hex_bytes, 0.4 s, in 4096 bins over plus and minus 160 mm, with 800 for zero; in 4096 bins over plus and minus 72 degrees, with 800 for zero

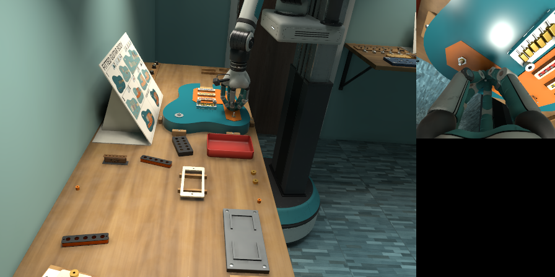R 135 540 1224, -1 100 0, 26 0 97, 4, tips 0 -8 145, 9 -3 145, 8 6 145, -2 10 145, -11 3 145. Base. Camera 600, 4 49 87, 100 -7 0

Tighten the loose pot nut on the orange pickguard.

7FE7F17BB800800803FFF80080B7F17D98007E37F77EA7F18127E87E78268077F1800800800
